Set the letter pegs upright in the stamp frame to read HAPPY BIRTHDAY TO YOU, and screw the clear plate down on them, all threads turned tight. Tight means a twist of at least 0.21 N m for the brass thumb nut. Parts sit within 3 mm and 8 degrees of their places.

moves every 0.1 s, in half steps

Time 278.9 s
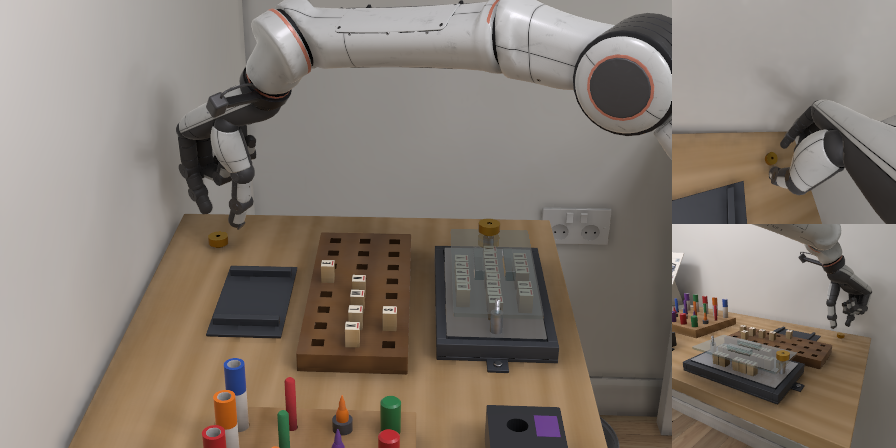C526 R458644557500600501426499567024t521534677i521598678m509562606r486557594l469555585e573574481

R496532505
R498514501
hold
hold
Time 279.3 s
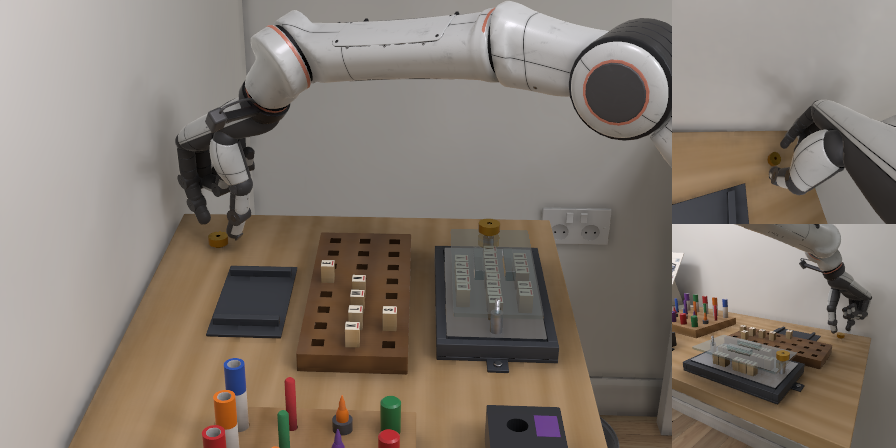C526 R457648558499600501426498568024t521534677i521598678m509562606r486557594l469555585e572575482

hold
hold
hold
hold
R504496500
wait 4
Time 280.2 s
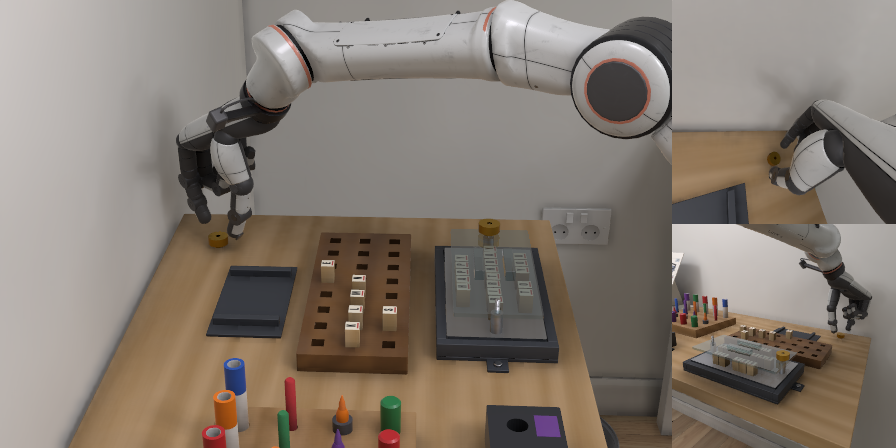C526 R457648558499600501427498568024t521534677i521598678m509562606r486557594l469555585e572575482

R502502499
R502506499
R502508499
R502506499
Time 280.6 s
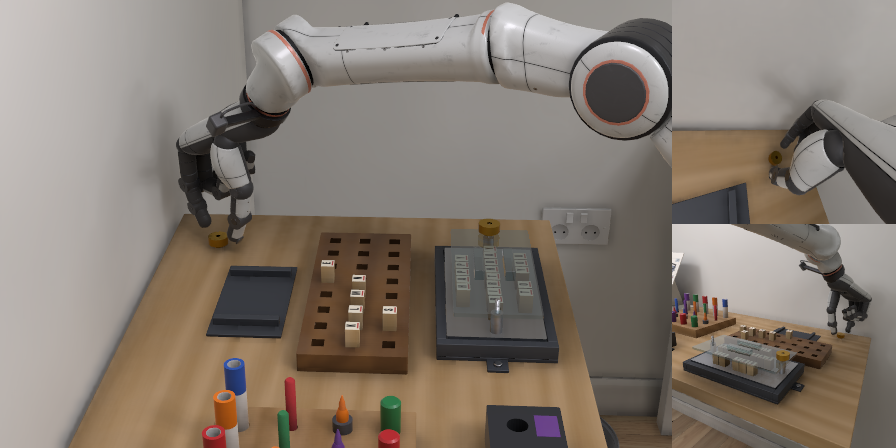C526 R457650558499600501427498568024t521534677i521598678m509562606r486557594l469555585e572576482

R502506499
R502506499
R502506499
R502506499
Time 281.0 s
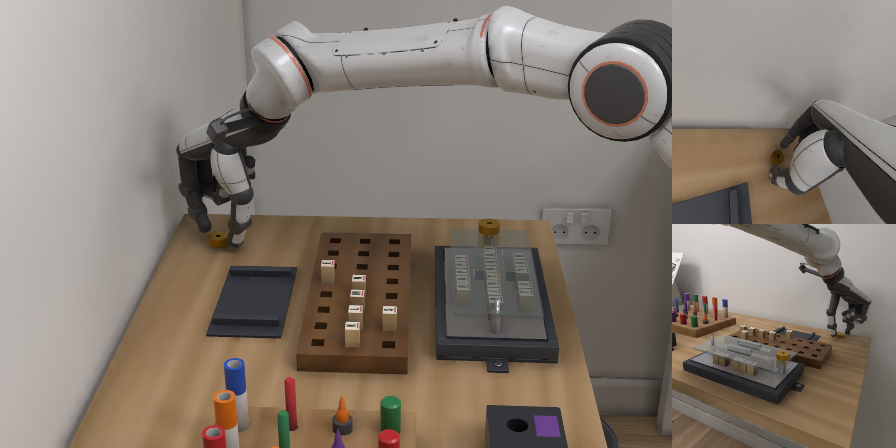C526 R457652558499600501427498568024t521534677i521598678m509562606r486557594l469555585e572576482

R503508498
R503506498
R502502499
hold
hold
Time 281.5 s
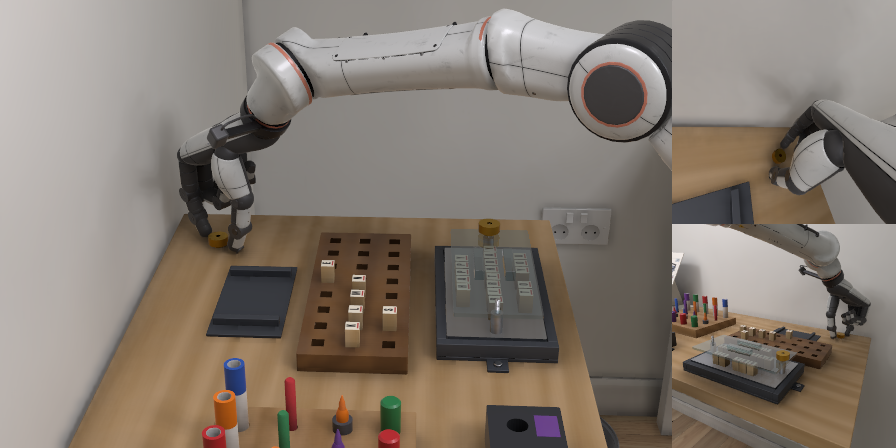C526 R457653558499600501427498568024t521534677i521598678m509562606r486557594l469555585e571576482

hold
Rt500506500i500494500
hold
Rt500506500i500494500
Rt500505500i500494500
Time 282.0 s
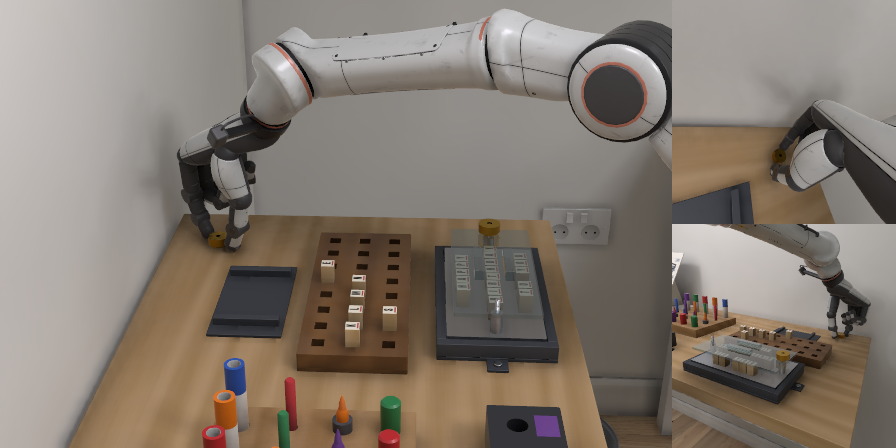C526 R457653558499600501427498568015t521541677i522592678m509561606r486557594l469555585e571576482

Rt500505500i500494500
Rt500505500i501494500
Rt500504499i501495499
Rt501513496i502486496m500500496r500500497l501501497
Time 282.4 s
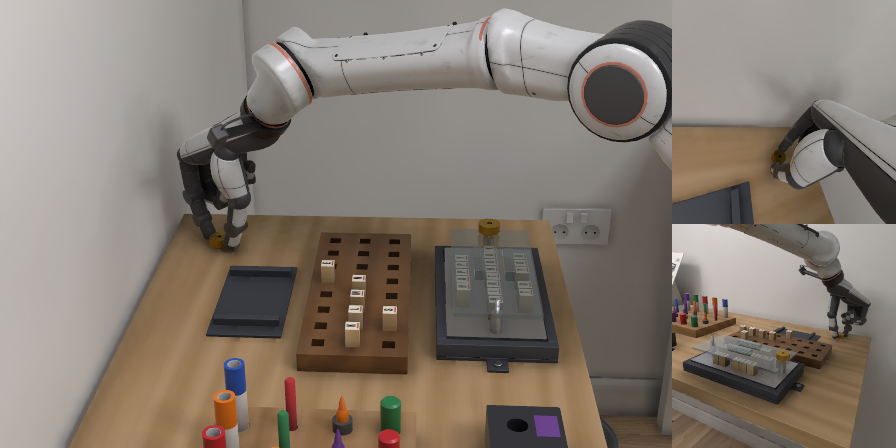C526 R457653558499600501427498568011t521543677i522588679m509562605r486557594l469555584e571576482

Rt502522493i503478492m500499495r500500496l501501496
Rt503525492i504476491r500500496
Rt503526492i504475491m500500495r500500496l501501496
Rm500500495r500500496
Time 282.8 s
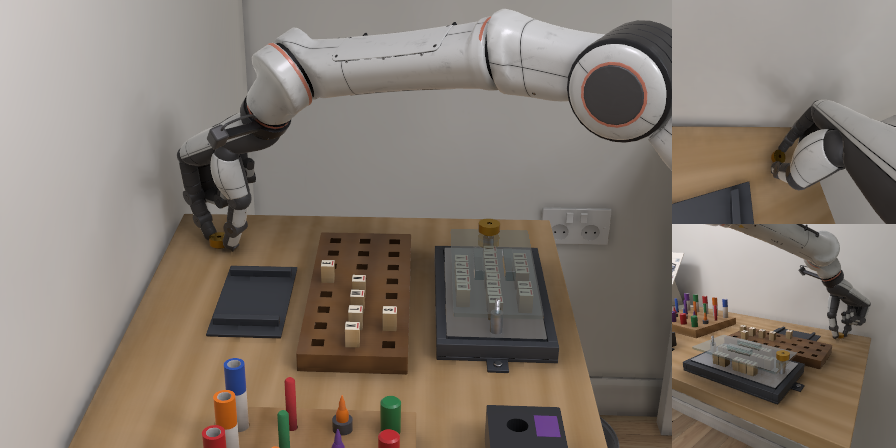C526 R457654558499600501427498568008t521544677i522586678m509561600r486557589l470557580e571576482

R503488498r500501496l501501497
R507476496m500500496r500501496l500501497
R510452494m500500496r500501496l500501497
R513428490
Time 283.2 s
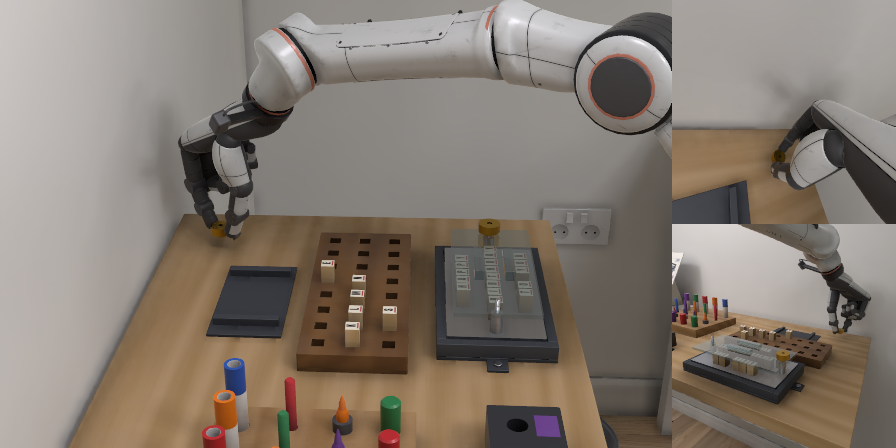C526 R458649557499600501426498568009t521544677i522586678m509562594r486558584l470558576e573574481

R518416487m500500496r499501497l500501497
R525418480
R538434470m500501497r499502498
R554456458499496498500
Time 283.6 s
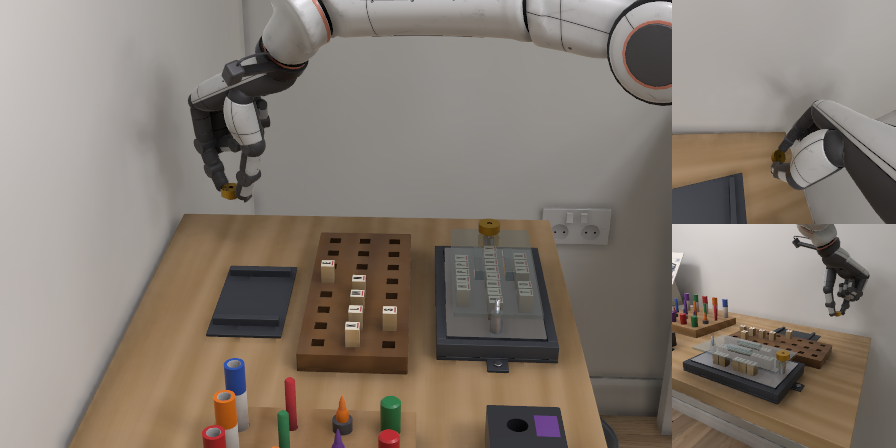C526 R463633553498600501427498568009t521544677i522586678m510562590r486559581l469559573e579565477

R568474447499488498500m500502498r500502498l500500499
R579488441500482500500
R582496439499478498500
R584500438499476498500
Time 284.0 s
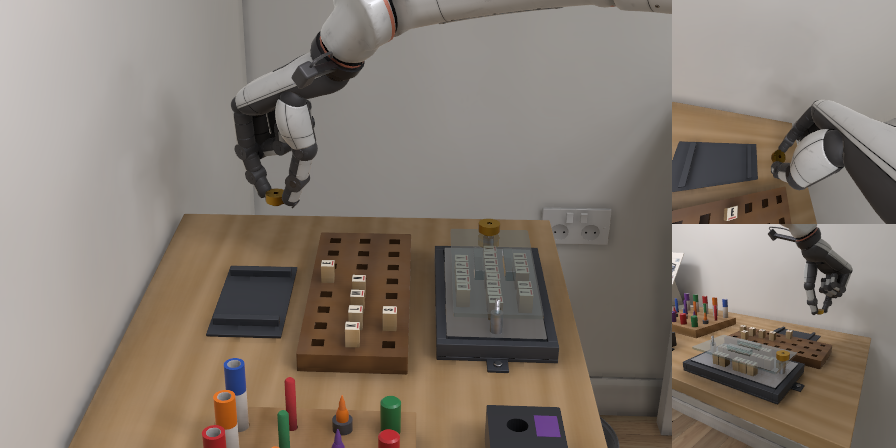C526 R481630540498600502418497557010t521544677i522586678m510564589r486561579l469559572e595550467

R581500437499474498500
R583498436496470498500
R582498439496468498500
R582498439498466497500
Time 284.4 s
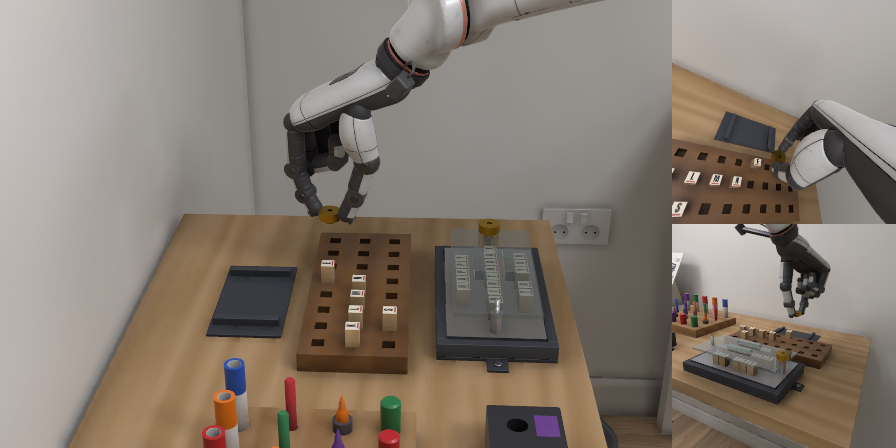C526 R498630526498600502407497537010t521544677i522586678m510564589r486561579l469559572e611542458

R584500438498466497500
R581498437496466498500
R581500437496466498500
R579500438496468498500
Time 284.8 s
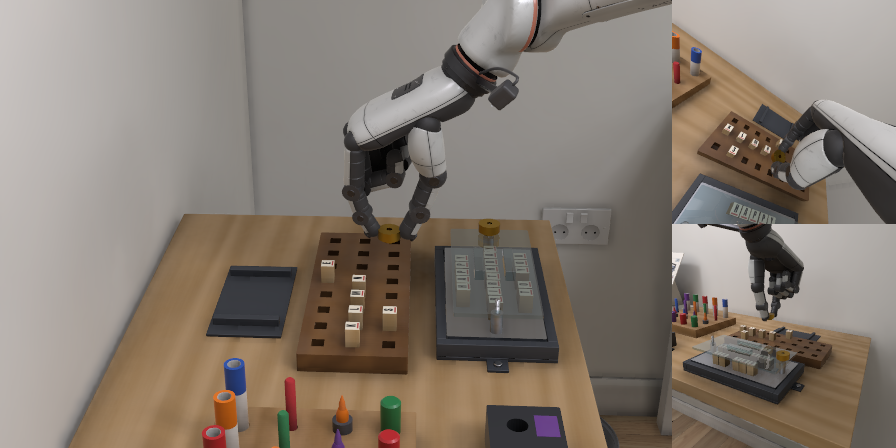C526 R514630514497600502401497516010t521544677i522586678m510564589r486561579l469559572e625538449

R580500440496468498500
R581498437498470497500
R579500438498472497500
R578502439498474497500
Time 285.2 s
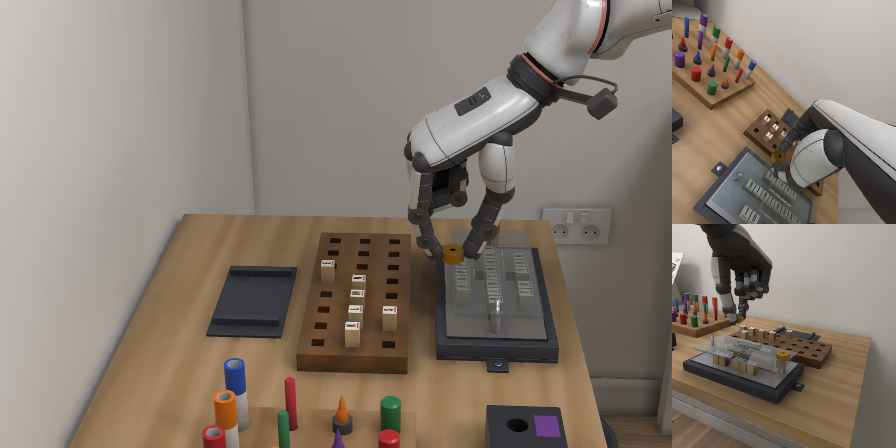C526 R533630499497600502400497491010t521544677i522586678m510564589r486561579l469559572e637538438

R569506449495480496500
R556514457495486496500
R536522474498490497500t504527491
R516526488
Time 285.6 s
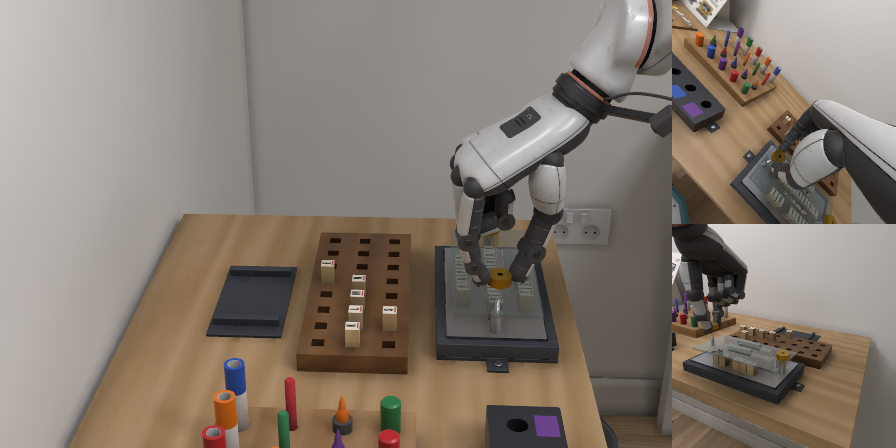C526 R544633491497600501402497482010t521544677i522587678m510564589r486561579l469559572e644539430

R503520498
R500510500498500497500
hold
hold
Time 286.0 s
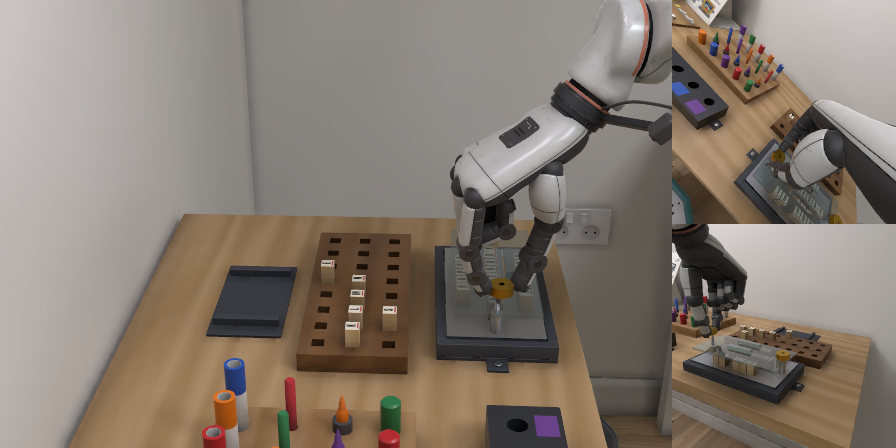C526 R544635491499600500402499482010t522544677i522587678m510564589r486561579l469559572e643539431

R500498500
hold
R498500501
hold
R498500501
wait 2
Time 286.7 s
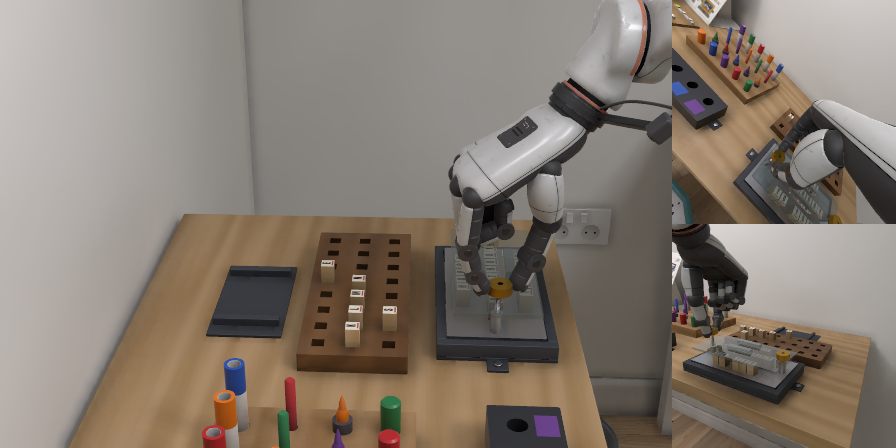C526 R543635491499600500402499482010t522544677i522587678m510564589r486561579l469559572e642539431

hold
R499502498
R497504499
R497506499
R499508498
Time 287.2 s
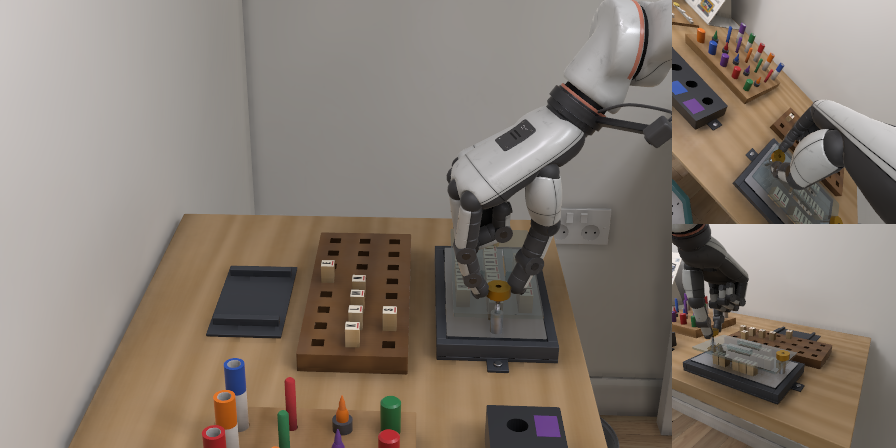C526 R543636491499600500402499482010t522544677i522587678m510564589r486561579l469559572e642539432

R501508497
R502508499
R500508500
R500508500
